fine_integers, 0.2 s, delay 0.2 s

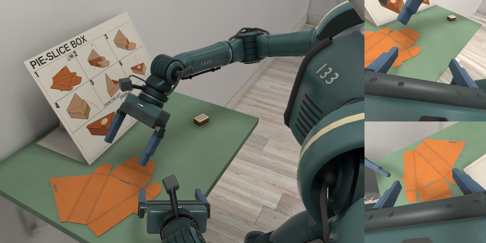R 499 12 104, 26 63 -73, 92 -38 -1, 110. L 363 76 64, 43 -82 -38, -90 -43 -10, 110. Base. Camera 171 562 635, 27 -77 -58, -94 -34 1
49937,1199,10447,-21561,-14407,-8430,11000,36317,7600,6441,18610,-12636,13309,11000,0,0,0

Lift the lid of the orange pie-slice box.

49937,1199,9547,-21562,-14408,-8425,11000,36318,7600,5642,18609,-12638,13312,11000,-4,-15,0
